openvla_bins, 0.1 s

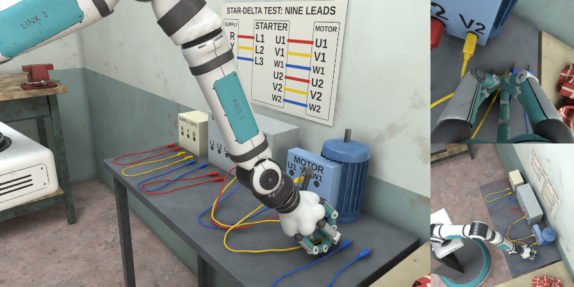R 248 210 793, 66 61 45, 7 54 -84, 7, tips 0 -11 140, 6 -3 137, 7 8 139, -3 13 141, -11 -9 141. Base. Camera 493, 0 -94 -35

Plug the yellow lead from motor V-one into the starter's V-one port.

126 121 124 128 128 128 0 128 128 128 128 128 128 128 128 128 128 128 128 128 128 128 128 128 128
